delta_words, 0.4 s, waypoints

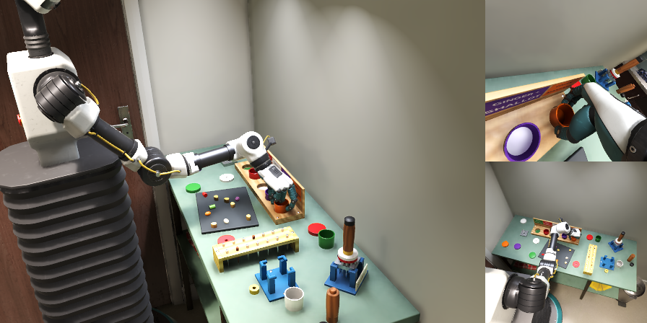R 80 829 1304, 0 100 0, 82 0 -58, 44, tips 15 14 124, 23 74 125, 6 73 126, -10 43 56, -22 42 51. Base. Camera 873, -3 46 89, 100 6 0

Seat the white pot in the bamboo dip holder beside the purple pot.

R left 1 up 35 near 33 ccw 2 open 17t500494500i500511500m500511500r500498506l501497506 B500500500
